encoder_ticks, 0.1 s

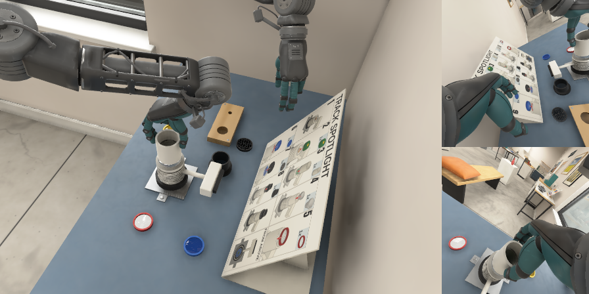R joints 64 12 -82 54 85 -110 -152, 508 -120 155, 0 0 -100, -97 -26 0, 55, tips 15 9 125, 24 79 125, 6 78 125, -10 41 65. L joints 48 16 -33 60 54 -68 -36, 678 135 202, -2 3 -100, -62 79 3, 71, tips 15 -4 125, 23 -90 126, 6 -90 126, -10 -40 66. Torso joints 503. Base. Camera 893 -536 788, -32 56 -76, 84 54 4
2782,2186,1112,2658,3020,798,320,55,15,9,125,24,79,125,6,78,125,-10,41,65,2591,2226,1668,2730,2663,1275,1643,71,15,-4,125,23,-90,126,6,-90,126,-10,-40,66,503,0,0,2048

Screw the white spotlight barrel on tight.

2781,2187,1112,2660,3020,798,321,38,16,23,124,24,75,126,6,73,125,-10,40,63,2590,2227,1668,2731,2663,1275,1643,71,15,-5,125,24,-90,126,7,-91,126,-10,-40,66,503,0,0,2048
